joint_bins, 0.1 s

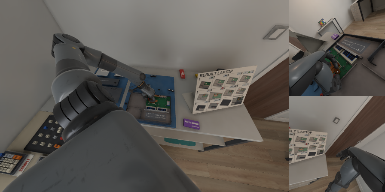R joints 59 74 -26 98 -108 87 -149, 582 -241 430, 0 0 -100, 100 0 0, 96, tips 17 -13 122, 29 106 123, 6 107 125, -18 107 121. L joints 22 93 -60 114 124 -26 -69, 404 333 27, 1 -4 -100, -47 88 -4, 8, tips 17 -30 107, 25 -64 109, 6 -45 67, -13 -42 60. Torso joints 737. Base. Head 48 55. Camera 99 53 662, 39 43 -82, 74 -68 0

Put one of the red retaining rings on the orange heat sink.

128 128 128 128 128 128 128 255 128 128 128 128 128 128 128 128 128 128 128 128 128 130 129 130 129 128 129 20 128 128 128 128 128 128 128 129 130 128 129 130 128 128 128 128 128 128
